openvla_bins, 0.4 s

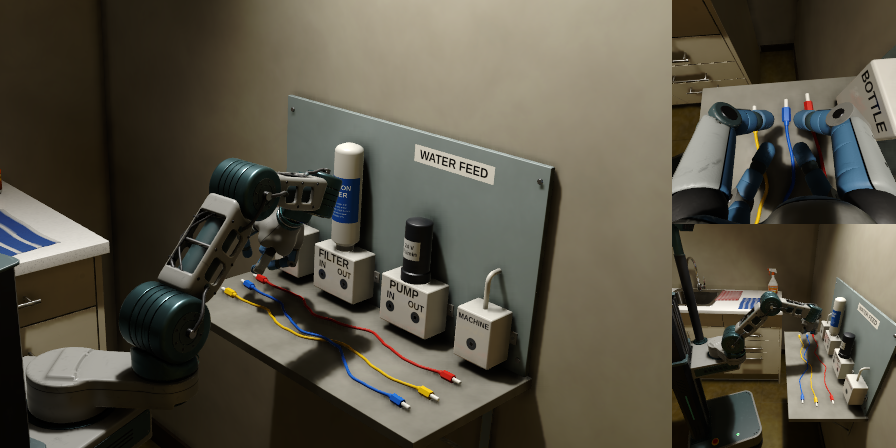R -167 75 1971, -43 53 73, 87 46 17, 39, tips 0 -29 157, 29 0 157, 0 29 158, -29 0 158. Base. Camera 1698, 4 -94 -34

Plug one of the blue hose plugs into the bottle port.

121 135 142 128 126 128 61 128 128 128 128 128 128 128 128 128 128 128 128 128 128 128
